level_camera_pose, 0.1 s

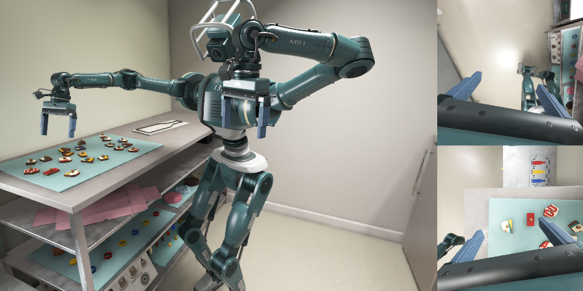R -622 286 936, -6 94 -33, -98 0 18, 110. L 63 156 597, 0 100 0, -65 0 76, 110. Base. Camera 1335, 1 32 95, 100 -3 0
R344572484494594467402500518110 L516539399500600500435500576110 B500500500

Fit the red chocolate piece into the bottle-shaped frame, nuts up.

R338574486487593466406499534110
